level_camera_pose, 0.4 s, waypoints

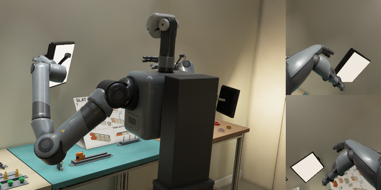R 44 178 1884, -93 13 -35, -38 -29 88, 96, tips 17 -13 122, 29 105 124, 6 106 125, -13 40 67. L -418 179 1549, 5 23 97, 92 37 -14, 96, tips 17 13 122, 29 -105 124, 6 -106 125, -13 -40 67. Camera 1504, 1 19 98, 100 -6 0
R511544721407513465462471588096t500500500i500500500m500500500r500500500 L395545637505523597592537486096t500500500i500500500m500500500r500500500

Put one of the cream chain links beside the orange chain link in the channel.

R510549722414543474456462582068t500518502i498480501m500480500 L390558640519509598598501481068t500482502i498520501m500520500
